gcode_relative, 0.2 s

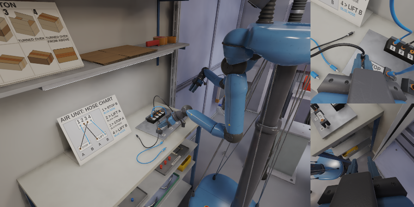R 572 -389 118, 26 59 -77, 91 -40 0, 32. L 481 235 83, 71 30 -64, 38 -92 0, 11. Base. Camera -152 1123 810, 54 -71 -45, -79 -61 0

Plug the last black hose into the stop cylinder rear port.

T2 G91 G1 X0.4 Y0.1 Z-5.6 A0.0 B0.0 C0.0 S0.1
